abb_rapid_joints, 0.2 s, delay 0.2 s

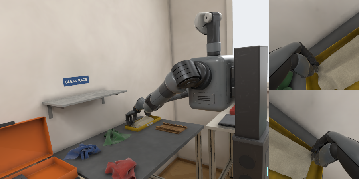R joints 44 43 -52 64 41 -36 33, 749 -295 46, 12 1 -99, 99 7 12, 0, tips 17 46 120, 24 58 125, 6 56 124, -13 51 121. L joints 60 -2 -63 35 12 -53 75, 728 -60 40, 11 1 -99, -99 -12 -11, 0, tips 15 -40 123, 24 -52 125, 6 -52 125, -13 -48 121. Torso joints 694. Base. Camera -297 927 502, 69 -71 -13, -72 -69 -8
T_ROB_R: MoveAbsJ [44.0,43.1,-51.8,63.8,40.9,-35.9,33.4], vmax, fine, tool0;
T_ROB_R: g_MoveTo 0.0;
T_ROB_R: Set_thumb [16.9,46.1,120.2];
T_ROB_R: Set_index [24.5,58.1,124.6];
T_ROB_R: Set_middle [5.6,56.2,124.4];
T_ROB_R: Set_ring [-12.9,50.9,121.3];
T_ROB_L: MoveAbsJ [60.2,-2.4,-62.8,34.9,12.1,-52.9,74.9], vmax, fine, tool0;
T_ROB_L: g_MoveTo 0.0;
T_ROB_L: Set_thumb [14.9,-40.0,122.8];
T_ROB_L: Set_index [23.9,-52.4,125.5];
T_ROB_L: Set_middle [5.6,-52.4,124.6];
T_ROB_L: Set_ring [-12.6,-47.5,121.1];
Set_torso [694.0];
Set_base [0.0,0.0,0.0];

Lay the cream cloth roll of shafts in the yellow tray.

T_ROB_R: MoveAbsJ [44.1,42.9,-51.8,63.3,41.0,-35.7,33.3], vmax, fine, tool0;
T_ROB_R: Set_thumb [21.0,65.8,110.3];
T_ROB_R: Set_index [23.6,41.0,117.5];
T_ROB_R: Set_middle [5.6,47.2,120.1];
T_ROB_R: Set_ring [-13.0,50.9,121.3];
T_ROB_L: MoveAbsJ [61.0,-2.0,-65.3,34.4,14.1,-52.2,75.9], vmax, fine, tool0;
T_ROB_L: Set_thumb [20.9,-68.3,109.6];
T_ROB_L: Set_index [21.9,-31.1,115.4];
T_ROB_L: Set_middle [5.6,-42.8,119.6];
T_ROB_L: Set_ring [-13.1,-48.2,121.1];
